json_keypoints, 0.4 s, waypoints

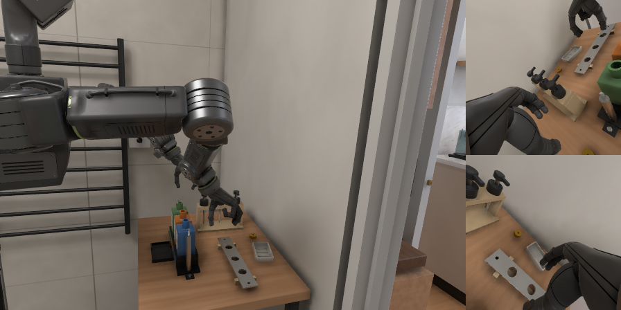R 517 -83 120, -5 -4 -100, 99 -16 -4, 58, tips 13 4 105, 20 75 106, 5 74 105, -8 34 56, -18 32 50. L 491 194 146, -2 1 -100, -88 48 2, 42, tips 13 -13 105, 20 -68 105, 5 -67 105, -9 -34 55, -18 -33 50. Base. Camera 155 -821 517, 45 86 -23, 89 -45 4
{"right": {"points": [523.2, -78.0, 240.0, 478.9, -76.9, 121.9, 555.5, -89.1, 118.6], "thumb": [12.8, 4.2, 104.7], "index": [19.9, 74.6, 105.5], "middle": [5.4, 74.3, 105.2], "ring": [-8.1, 33.8, 55.7], "little": [-17.7, 32.5, 49.8]}, "left": {"points": [492.7, 193.1, 266.3, 463.3, 208.9, 147.0, 517.7, 179.5, 145.7], "thumb": [13.0, -12.8, 104.8], "index": [19.8, -67.5, 105.4], "middle": [5.1, -66.9, 105.3], "ring": [-8.5, -33.9, 55.2], "little": [-17.7, -33.2, 50.0]}, "base": [0.0, 0.0, 0.000]}

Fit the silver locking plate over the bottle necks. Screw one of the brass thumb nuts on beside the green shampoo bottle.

{"right": {"points": [540.2, -127.1, 177.0, 501.3, -121.6, 57.1, 578.2, -134.1, 56.9], "thumb": [13.0, 4.5, 104.7], "index": [20.1, 74.0, 105.5], "middle": [4.7, 74.6, 105.5], "ring": [-8.2, 34.5, 55.8], "little": [-17.2, 32.3, 50.4]}, "left": {"points": [461.4, 209.3, 166.6, 430.8, 214.9, 46.7, 491.7, 204.9, 46.5], "thumb": [13.0, -11.8, 104.8], "index": [19.8, -66.5, 105.4], "middle": [5.1, -65.9, 105.3], "ring": [-8.6, -34.1, 55.2], "little": [-17.8, -33.3, 49.7]}, "base": [-0.2, 0.1, 0.000]}
